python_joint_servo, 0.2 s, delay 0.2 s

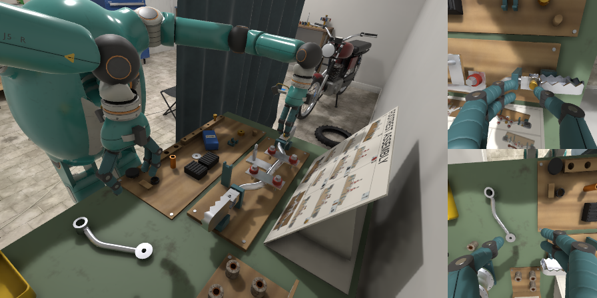R joints 117 67 -101 112 108 -73 -27, 428 -179 995, 0 0 -100, 1 100 0, 60, tips 0 -39 145, 12 38 146, -12 38 147. L joints 81 59 -58 67 91 -91 -65, 579 312 952, 1 -12 -99, -1 99 -12, 28, tips 0 27 148, 12 -18 147, -12 -18 147. Torso joints 472. Base. Camera 762 -406 1346, -41 71 -57, 83 55 9
right.servo_j([2.034, 1.171, -1.755, 1.958, 1.885, -1.266, -0.465])
right.gripper.move(0.060)
right.move_thumb(0.000, -0.039, 0.145)
right.move_index(0.012, 0.038, 0.146)
right.move_middle(-0.012, 0.038, 0.147)
left.servo_j([1.410, 1.038, -1.006, 1.175, 1.583, -1.591, -1.133])
left.gripper.move(0.028)
left.move_thumb(0.000, 0.027, 0.148)
left.move_index(0.012, -0.018, 0.147)
left.move_middle(-0.012, -0.018, 0.147)
torso.move(0.472)
base.move(0.000, 0.000, 0.000)

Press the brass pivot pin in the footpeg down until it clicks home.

right.servo_j([2.033, 1.171, -1.756, 1.958, 1.884, -1.265, -0.466])
right.move_thumb(0.000, -0.040, 0.145)
left.servo_j([1.419, 1.058, -1.034, 1.206, 1.606, -1.575, -1.116])
left.gripper.move(0.021)
left.move_thumb(0.000, 0.019, 0.146)
